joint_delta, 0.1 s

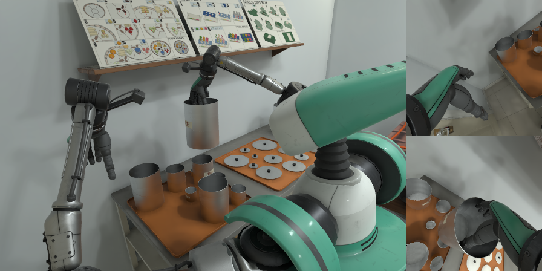R joints 125 18 -83 53 -100 96 -141, 622 -121 408, -11 -2 -99, 99 -11 -11, 96, tips 23 -2 126, 23 116 120, 5 112 126, -13 100 117, -19 34 62. L joints 98 69 -40 106 82 -108 30, 446 341 395, 0 0 -100, -100 0 0, 96, tips 15 12 123, 21 -106 124, 4 -106 125, -13 -107 122, -28 -104 102. Torso joints 238. Base. Camera -121 466 664, 73 -58 -37, -64 -76 -7

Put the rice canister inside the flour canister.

R499509498507497497497500t502469487i499509495m500516493r500500500l500500500 L499502501501501500500500 B500500500
